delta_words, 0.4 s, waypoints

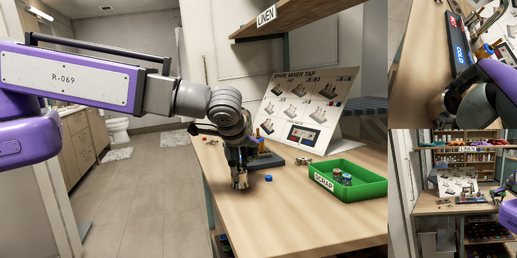R 86 270 584, 1 100 0, 40 0 92, 37, tips 15 19 122, 24 71 123, 6 71 123, -8 30 76, -18 32 68. Base. Camera 304, -3 22 97, 99 13 0

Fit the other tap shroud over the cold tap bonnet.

R up 8 close 15t502524493i498486497m500488496r500498494l502498493 B500500500
